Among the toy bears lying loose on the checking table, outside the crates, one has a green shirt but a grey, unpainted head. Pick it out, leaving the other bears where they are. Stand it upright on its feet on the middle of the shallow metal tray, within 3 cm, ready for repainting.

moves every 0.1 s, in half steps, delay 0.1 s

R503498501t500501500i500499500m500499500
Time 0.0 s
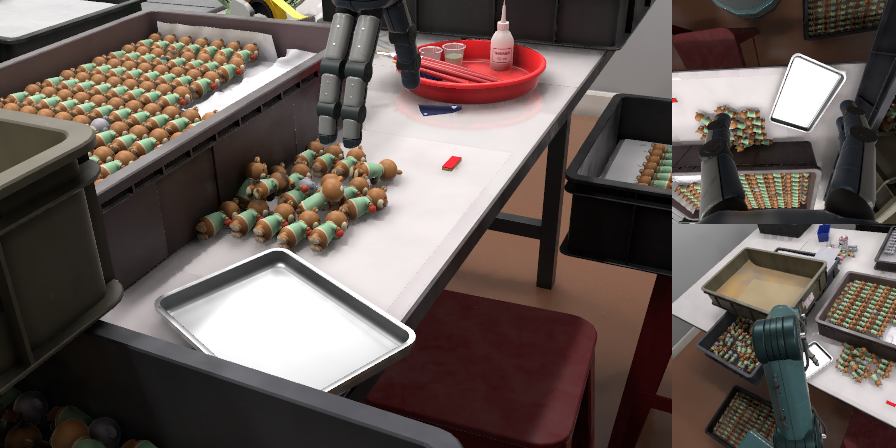C529 R505554396500600500454500411106t500437622i510562623m490562623e550461402

R496504512501504502500t500509500i500491500m500491500
R484514534501510504500t500512500i500488500m500488500
R477520549501520509500t500511499i500489499m500489499
R474520555504534514500t500508499i500490499m500490499
R475520550507544517500t500506500i500489500m500489500
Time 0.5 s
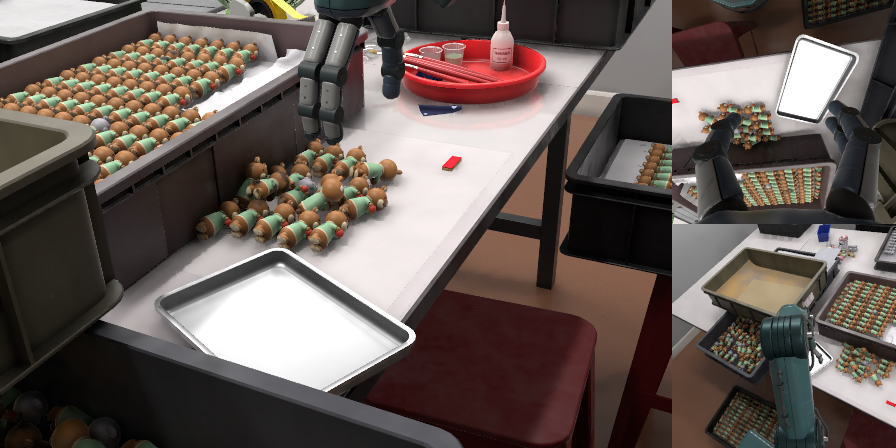C529 R500557404496600501443499418086t500449622i510549623m490549623e548463404

R480518542508550519500t500506500i500488500m500488500
R482516538508550519500t500506500i500488500m500488500
R482516538507548522500t500507500i500488500m500488500
R482516541507548522500t500508500i500488500m500488500
R480516539508550519500t500509500i500488500m500488500
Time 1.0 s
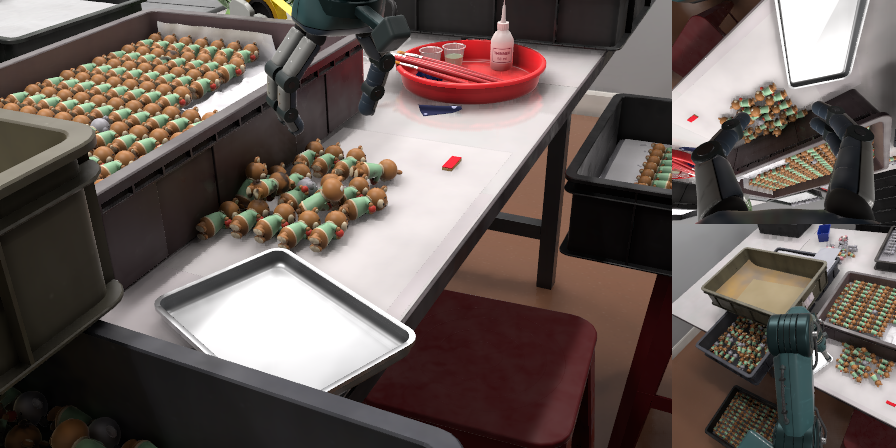C529 R494563416481597513413490451060t500458622i510533623m490533623e545465407

R482518538508550519500t500509500i500495500m500495500
R482518538508550519500t500509500i500495500m500495500
R480518539506550520500t500512500i500496500m500496500
R479518538507548522500t500503499i500496499m500496499
R480518539509548521500t500511497i500489497m500489497
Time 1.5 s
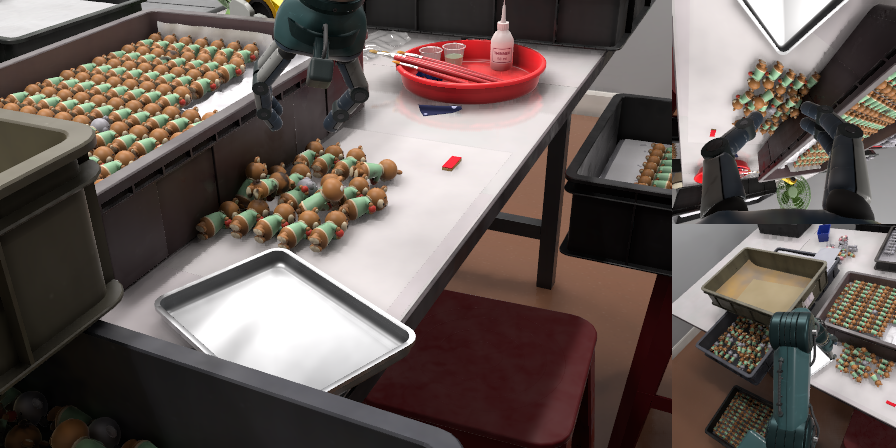C529 R488567426475593528403477490038t500471622i510523623m490523623e539470406

R479520540508550519500t500502500i500499500m500499500
R475528545508548519500t500511498i500494499m500494499
R471536555507544517500t500500501i500504501m500504501
R474540551506530513500i500504501m500504501
R480542539503514508500
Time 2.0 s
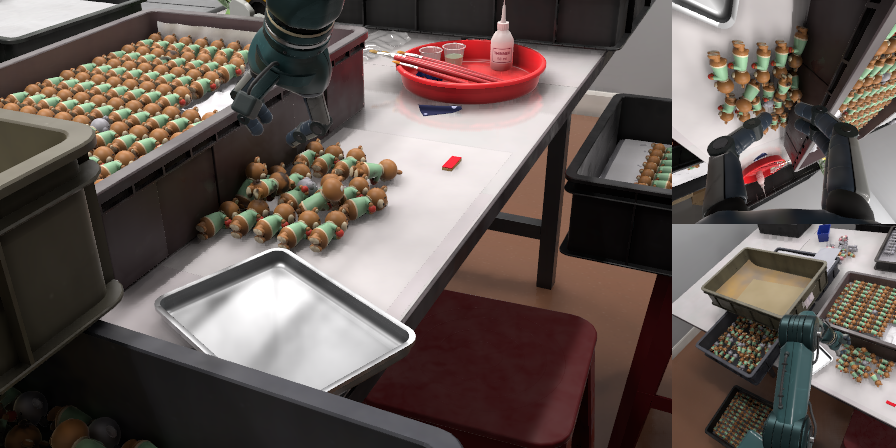C529 R480577439476586546415459533024t500480621i510518622m490518622e531482407

R489530524
hold
R502500503500500500500
R503498501
hold
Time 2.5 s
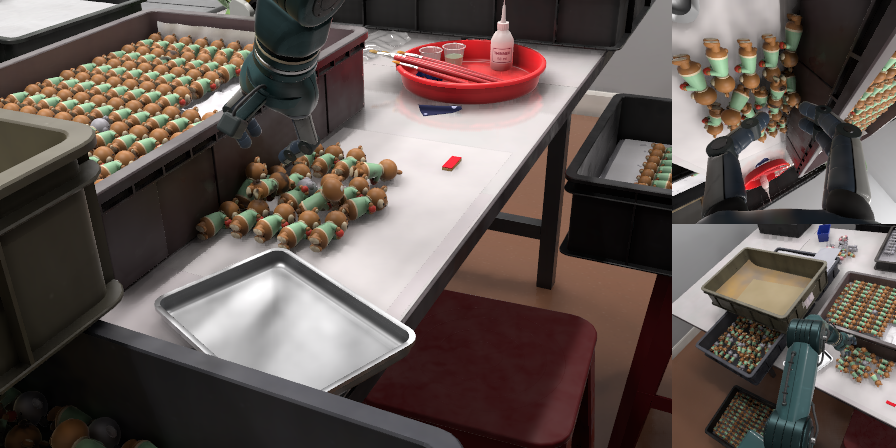C529 R477582444477585547417457535029t500478622i510522623m490522623e528490410

hold
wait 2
R506496501
hold
hold
R501502502i500499500m500499500
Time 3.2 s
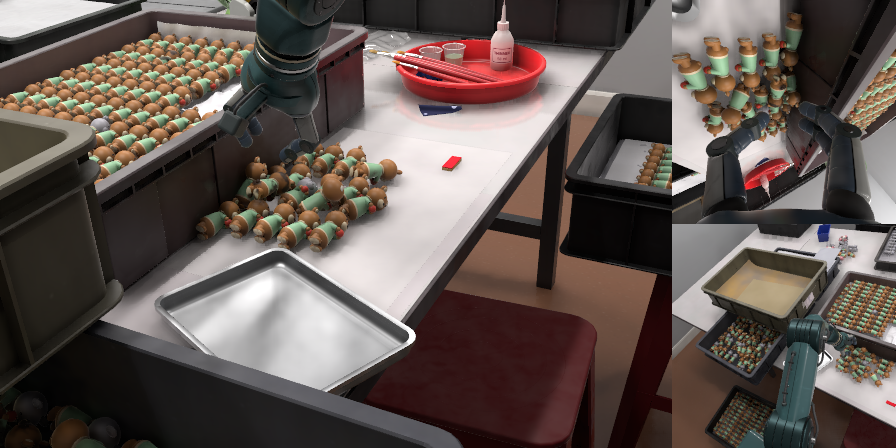C529 R478582444476585547417457535029t500478622i510522623m490522623e528489410

R496514505502500499500t500501500
R492528510t500505499i500496499m500496499
R492536513503498501500t500500501i500499500m500499500
R493536512504498499500t500503499i500497499m500497499
R497528509t500500501i500499501m500499501
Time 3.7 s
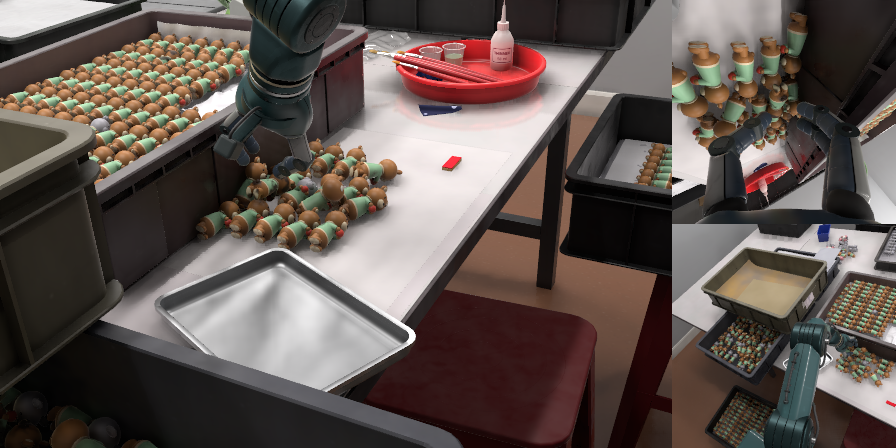C529 R475588446477584549416457534025t500479622i510519623m490519623e527496411

R500522507t500503500i500498500m500498500
R502518506t500505499i500497499m500497499
R502516506t500499500i500501500m500501500
R503514505t500498500
R502510503t500497501m500502501
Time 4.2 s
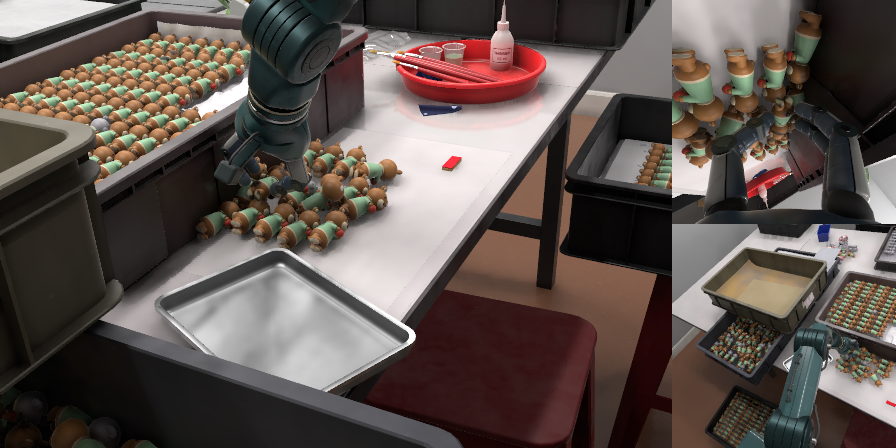C529 R475594448477584549416457533021t500482622i510518623m490518623e526503412

hold
R503500501
Rt500504500i500496500m500496500
Rt500505500i500495500m500495500
Rt500505500m500495500
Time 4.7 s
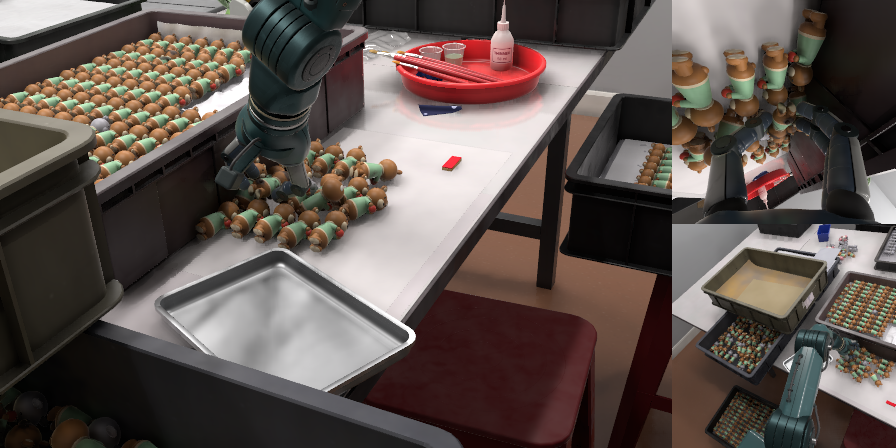C529 R475596448477584549416457533022t500482622i510519623m490517623e526505412

Rt500499500i500501500m500497500
Rt500504499i500497499m500497499
Rt500507497i500494498m500496498
Rt500507498i500495499
Rt500506498m500497499
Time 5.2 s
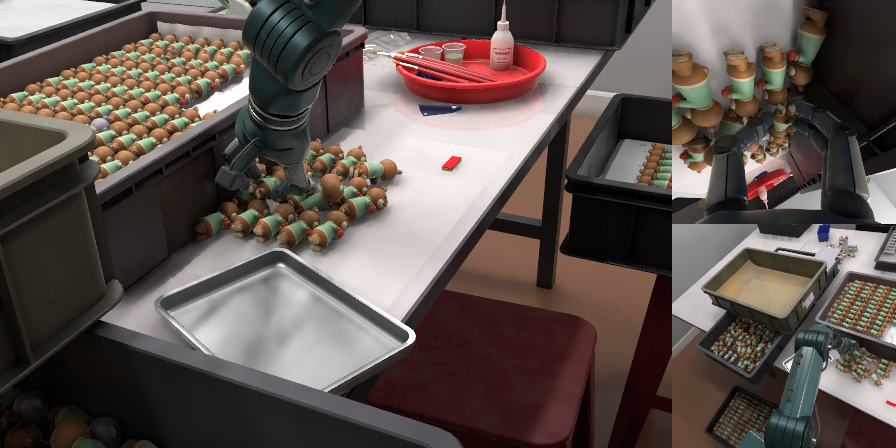C529 R475596448477584549416457533019t500483622i510518623m490516623e526505412

hold
hold
R503488498m500496499
R506478494501500497500
R505480489503498493500
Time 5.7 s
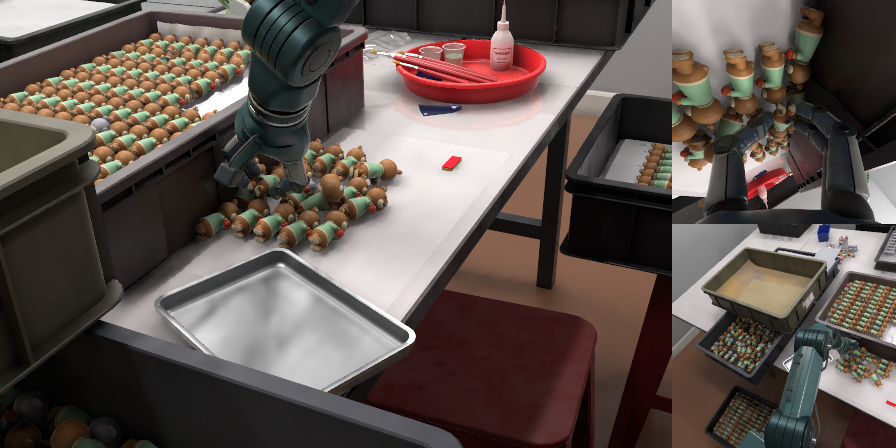C529 R475594448477584549416457533019t500483622i510518623m490516623e526504412

R503486486504496488500
R499490484507496481500
R500496481509496477500t500506498i500495498
R500500478509496477500
R498502479508496480500
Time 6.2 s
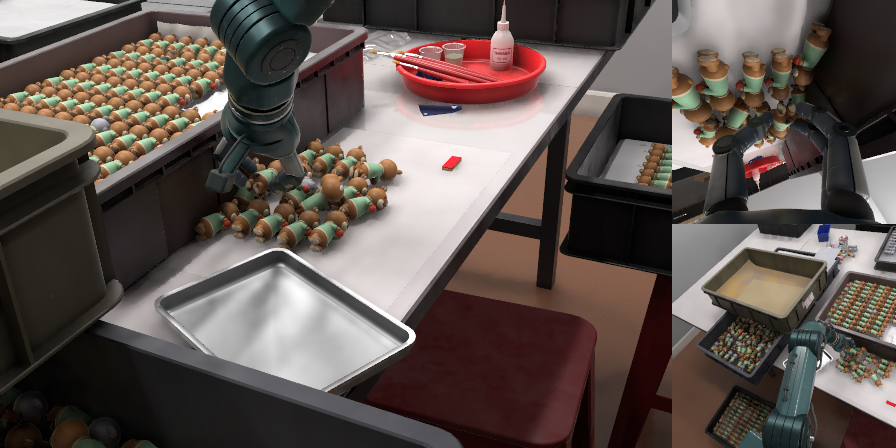C529 R474592443489583554409470528019t500483622i510518623m490516623e525505408

R498504482506496487500i500495499
R500508481502498492500
Rt500507498
R503500498
Rm500495499
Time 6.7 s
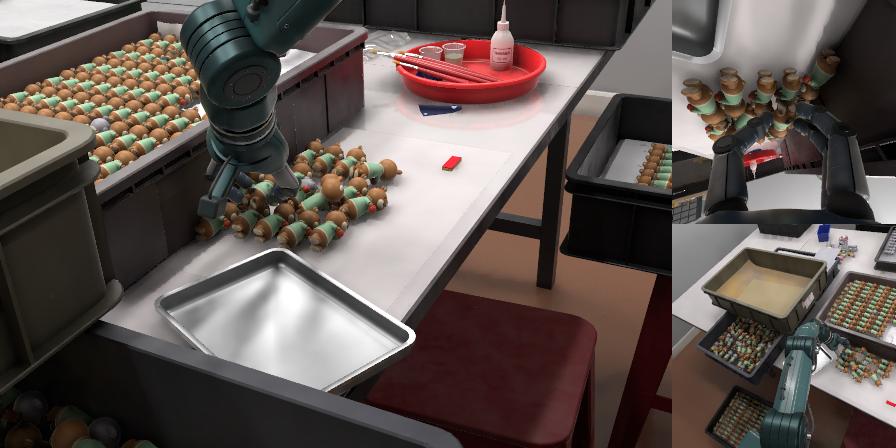C529 R474593439496582556406478525019t500483622i510518623m490516623e524514403

hold
R503498501
R501502497
R499506496501500497500
R501506494
R502506496
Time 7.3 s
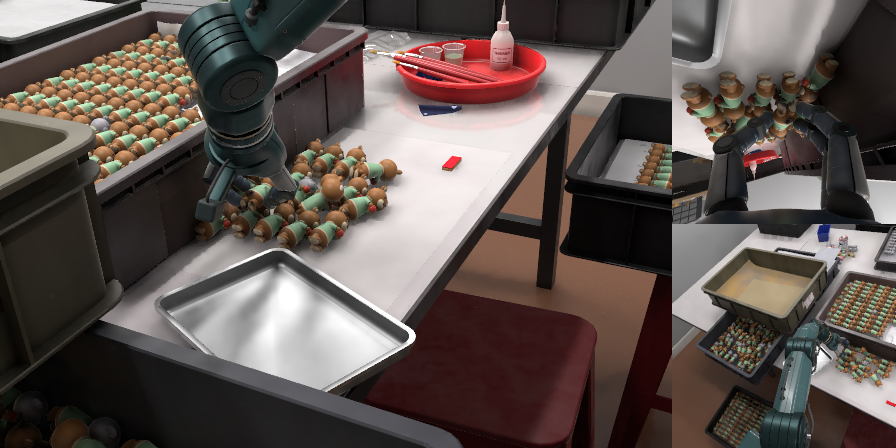C529 R473594438497582557406479525019t500483622i510518623m490516624e524517402

R502506499
R503504501t500505499i500496499m500496499
Rt500502500i500498500m500499500
R504500499t500499500i500501500m500501500
Rt500498500i500502500m500502500
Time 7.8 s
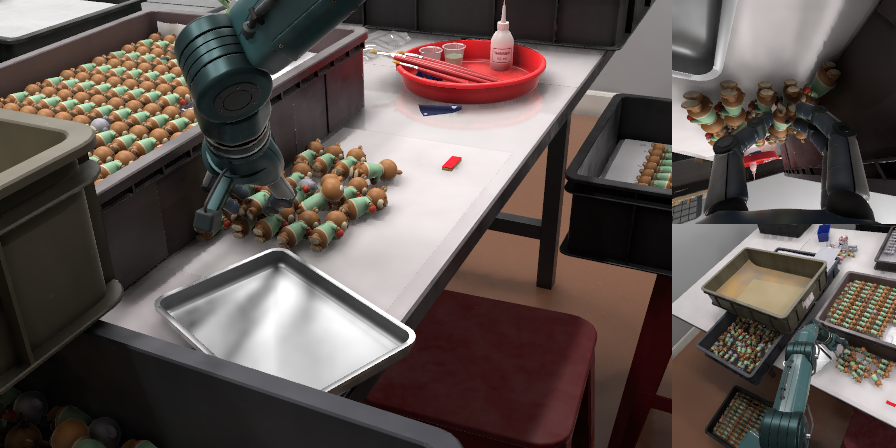C529 R473596438497582557406479525020t500483623i510518623m490516624e525520402

Rt500497500i500504500m500504500
Rt500495500i500505500m500505500
Rt500495500i500503500
Rt500495500i500500499
Rt500496499
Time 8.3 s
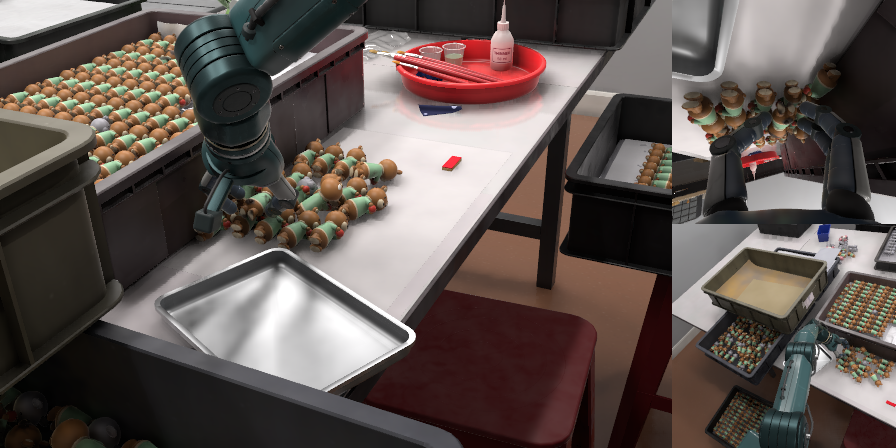C529 R473596438497582557406479525028t500479622i510523624m490521624e525521402

Rt500496500i500499500
Rt500497500m500500499
hold
hold
Rt500500501
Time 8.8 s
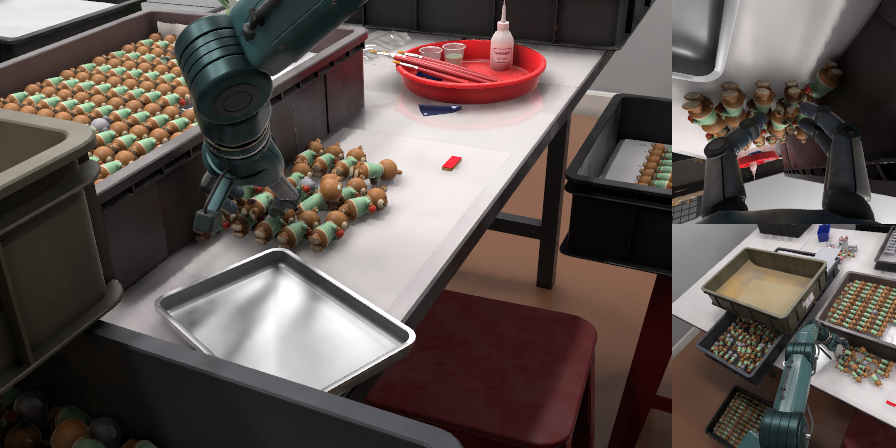C529 R473596438497582557406479525032t500475622i510522623m490522623e525521402

hold
Rt500501500
hold
hold
hold
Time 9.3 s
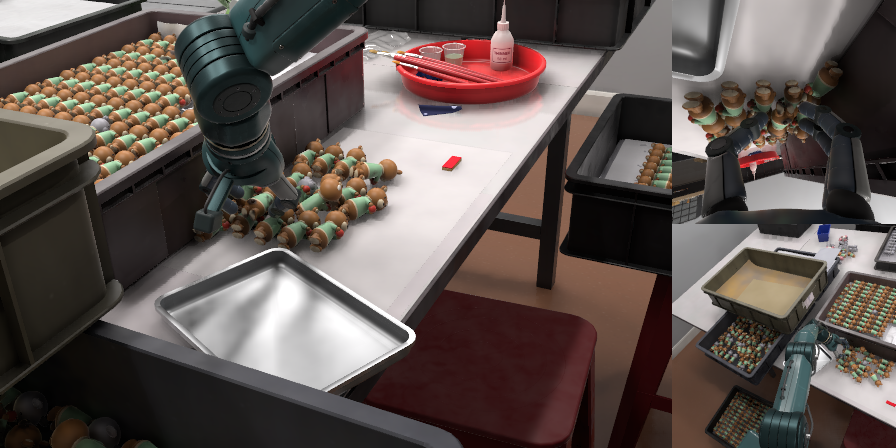C529 R473596438497582557406479525030t500477622i510522623m490522623e525521402

R503488498
R505474497t500500501
R508462494
R511456498500496500500t500496500i500505500m500505500
R517458511497480502500t500494500i500507500m500507501
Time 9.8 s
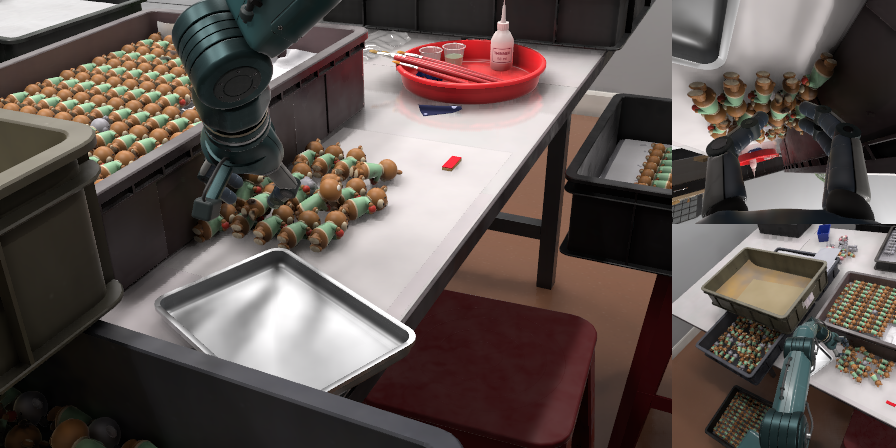C529 R473592437497582557406479525030t500477623i510522623m490522623e524513401

R523462521492464503500
R527470526488452503500m500503500
R525482527488444503500
R524490529487440506500
R523494528486438504500
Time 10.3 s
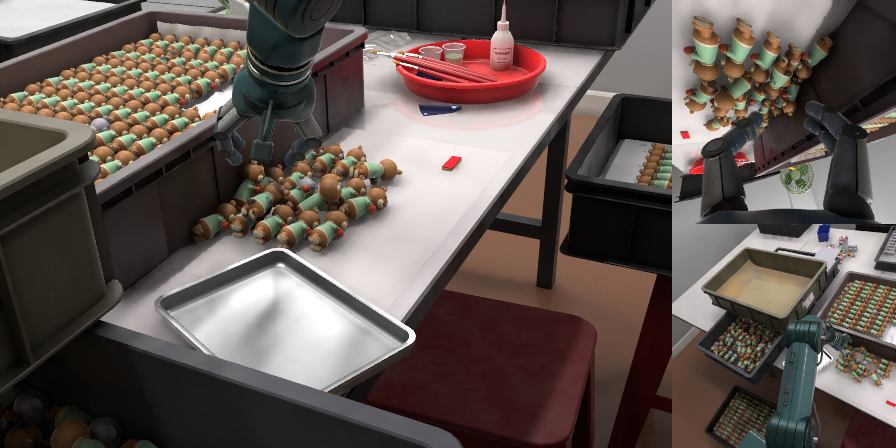C529 R477583442475585546403477491042t500471623i510528623m490528623e528490410

R523496528486440504500
R523498531486440504500
R524500532484440505500
R522500533484440505500
R521498532487438506500
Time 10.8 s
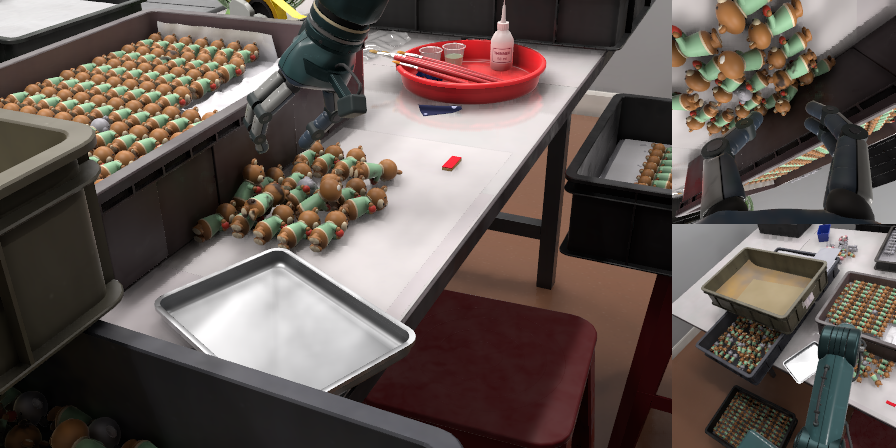C529 R482582449454588513424468444043t500471623i510529623m490528623e542486433

R515498531486438507500
R515502533486438507500
R515504538488442508500
R518508538490454507500
R520516534493470504500
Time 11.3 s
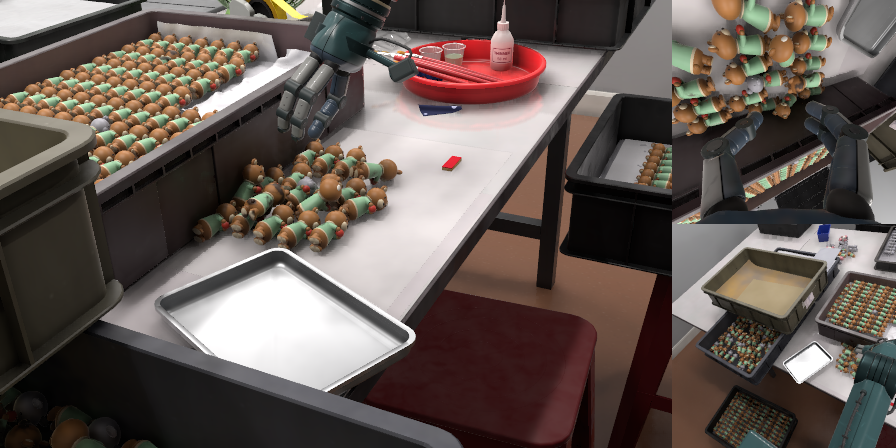C529 R487583457454585475467457416043t500471623i510529623m490528623e553497452

R515516523497486502500
R507506510498496501500
R503500501
hold
hold
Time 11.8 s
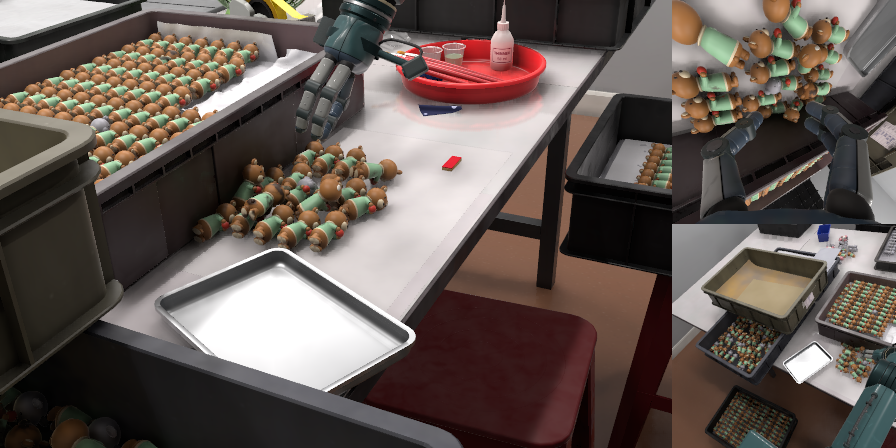C529 R490586463456583465480453414043t500471623i510529623m490528623e554504457

hold
hold
R499498498
hold
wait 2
R499516496499498503500t500502500i500498500m500499500
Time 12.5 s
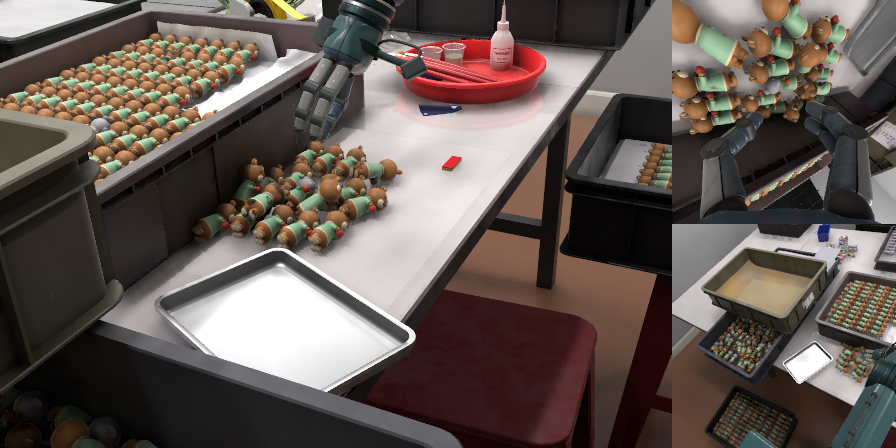C529 R489586463456583465480453414043t500471623i510529623m490528623e554504457

R497534492t500507498i500495499m500495499
R496540491499498503500t500502500i500498500m500499500
R496538491499498506500t500507499i500495499m500495499
R498530489t500500501i500498500m500499500
R498524489t500504499i500496499m500496499
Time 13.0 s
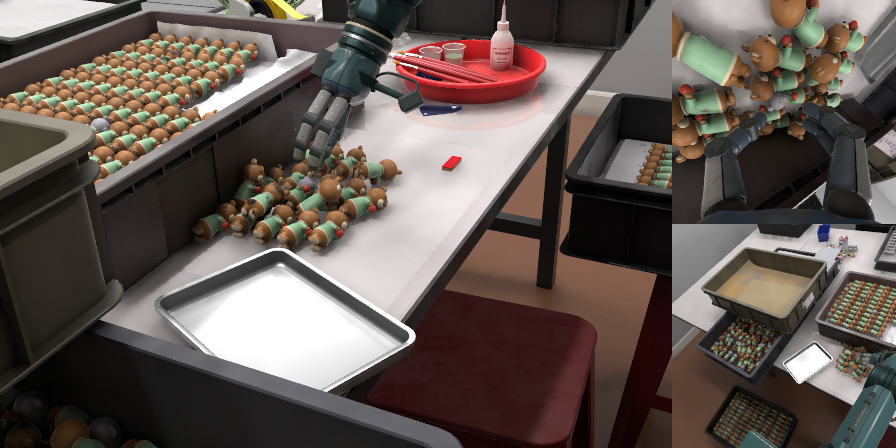C529 R488595461454581464483452414033t500476622i510524623m490524623e552512457

R497518492t500498500i500500501m500500501
R497514492i500501500
R497512492
R498510494
R501506497t500499501
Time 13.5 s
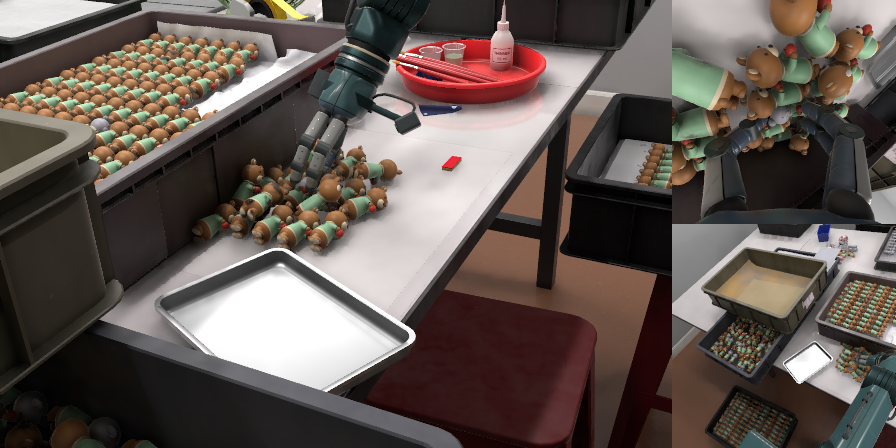C529 R487599459454581464483452414034t500475622i510524623m490524623e551517455

hold
hold
Rt500504500i500501501m500495500
Rt500506500
Rm500494500
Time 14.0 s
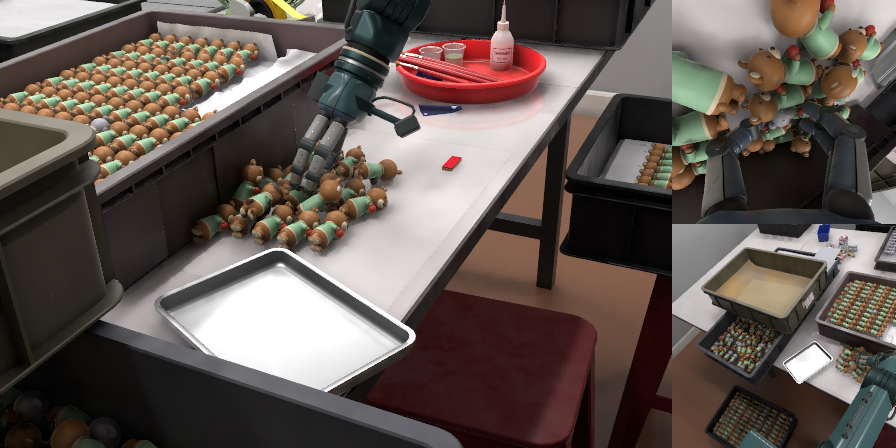C529 R487600458454581464483452414033t500476623i510526623m490522623e551517455

Ri500499500m500494500
Rt500505498i500495499m500496499
Rt500510496i500491498m500493497
Rt500514495i500488497m500490496
hold
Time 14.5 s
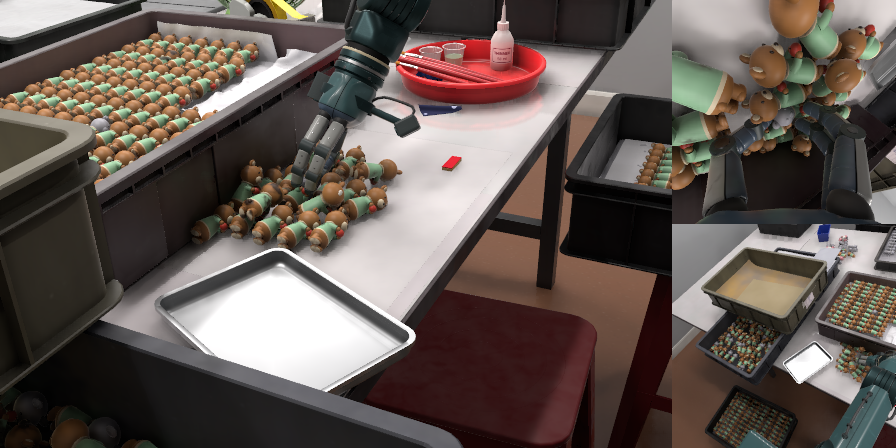C529 R487600458454581464483452414025t500481622i510525623m490517623e551517455

Rt500509497m500494499
Rt500510497i500487497m500495499
Rt500509497i500488497m500497499
R502500499502500499500t500511496i500486496m500495498
R502496499505500497500i500486497
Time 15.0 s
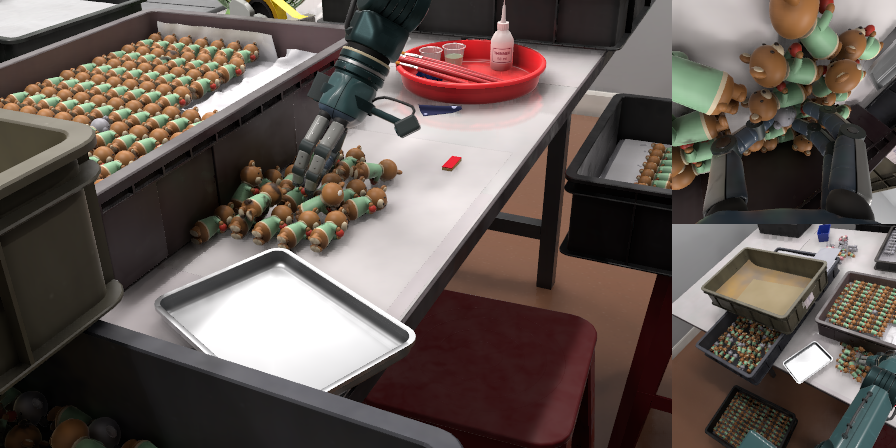C529 R487600458454581464483452414023t500483621i510526623m490514622e551517455

R502492503509502496500
R503486505513502494500t500509497i500488497m500497499
R504478507515502490500t500507498i500489498m500498500
R504472507512502490500
R501468504507502493500
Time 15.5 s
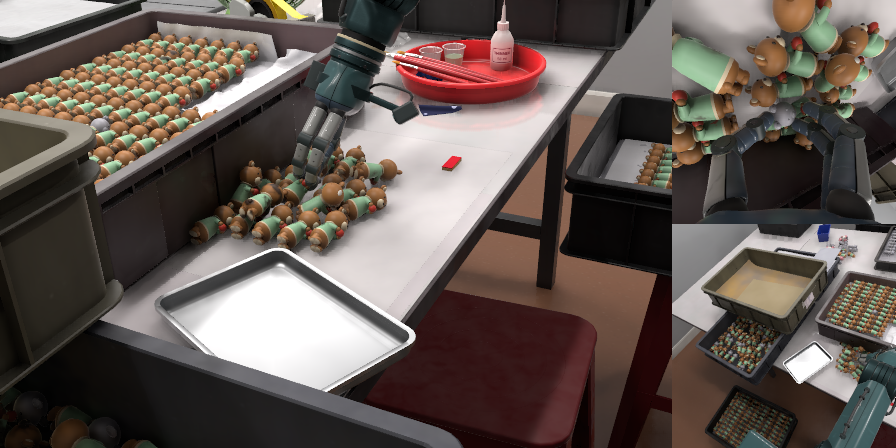C529 R487597460459587473479462410023t500483621i510525623m490515622e549511454

R500464500499500498500e501484502
R502460499493498500500
R501462497488496503500
R499470496487498506500
R499482498
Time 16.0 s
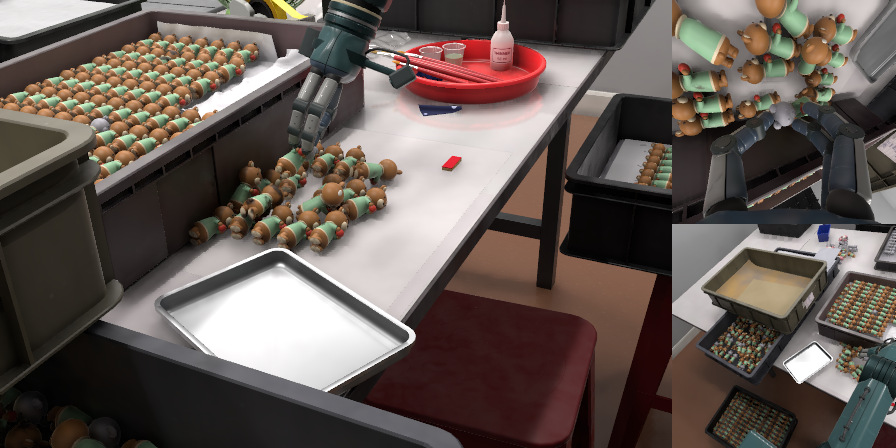C529 R487587460460586469480458411023t500482622i510525624m490514622e550505454

R502492499497498502500
hold
hold
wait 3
R503500498
hold
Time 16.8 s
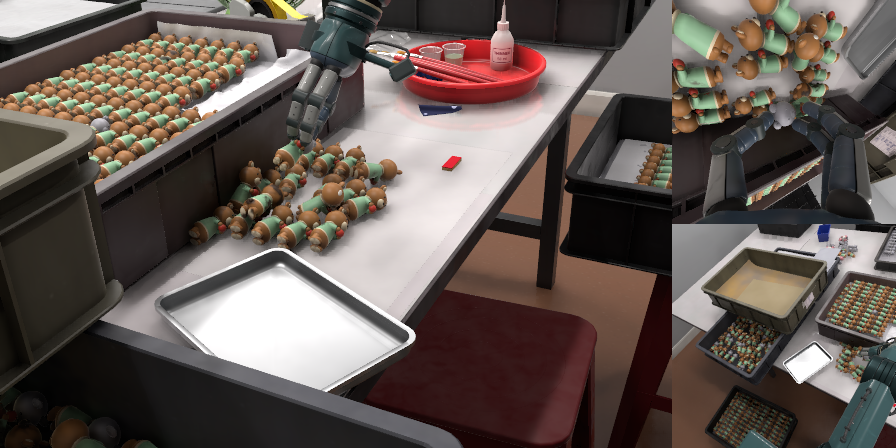C529 R487586460459585466481456412023t500482622i510525624m490514622e551504455

hold
hold
R502482482504498499500
R501468461510494501500
R499468441523486502500
R498472427535478503500
